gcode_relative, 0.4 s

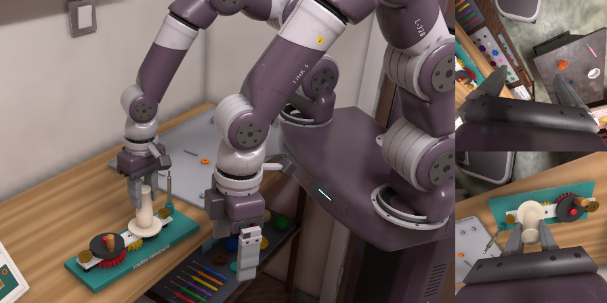R 451 -168 126, 0 0 -100, 88 47 0, 32. L 378 169 233, 0 0 -100, 0 100 0, 94. Base. Camera 623 717 743, -33 -81 -48, -93 36 5

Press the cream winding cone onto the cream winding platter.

T1 G91 G1 X-1.3 Y0.3 Z0.7 A-0.1 B0.1 C0.0 S44.4
